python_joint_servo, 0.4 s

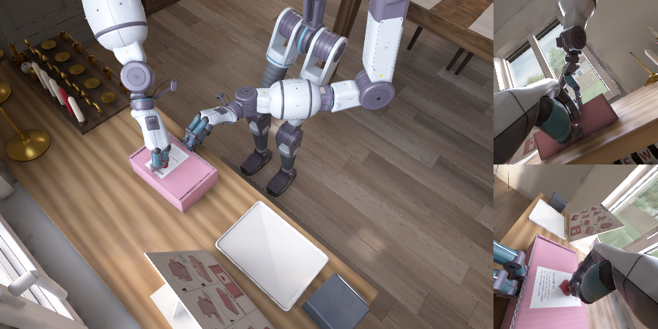R joints 104 24 -135 95 13 -10 72, 685 21 854, 22 3 -98, 39 91 11, 0, tips 19 51 152, 30 64 155, 6 64 154. L joints 3 17 -43 103 -91 -47 99, 549 13 808, 83 2 -56, -56 -3 -83, 16, tips 21 -40 153, 30 -76 155, 6 -76 154. Torso joints 552. Camera 956 563 1720, -44 -34 -83, -68 73 6
right.servo_j([1.822, 0.421, -2.363, 1.654, 0.224, -0.180, 1.259])
right.gripper.move(0.000)
right.move_thumb(0.019, 0.051, 0.152)
right.move_index(0.030, 0.064, 0.155)
right.move_middle(0.006, 0.064, 0.154)
left.servo_j([0.056, 0.300, -0.746, 1.803, -1.580, -0.820, 1.729])
left.gripper.move(0.016)
left.move_thumb(0.021, -0.040, 0.153)
left.move_index(0.030, -0.076, 0.155)
left.move_middle(0.006, -0.076, 0.154)
torso.move(0.552)

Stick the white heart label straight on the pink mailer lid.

right.servo_j([1.811, 0.446, -2.357, 1.718, 0.196, -0.234, 1.261])
right.move_thumb(0.022, 0.063, 0.148)
right.move_index(0.030, 0.055, 0.151)
right.move_middle(0.006, 0.060, 0.152)
left.servo_j([0.059, 0.299, -0.744, 1.805, -1.578, -0.819, 1.726])
left.move_thumb(0.021, -0.039, 0.153)
left.move_index(0.030, -0.076, 0.154)
left.move_middle(0.006, -0.076, 0.155)
torso.move(0.551)
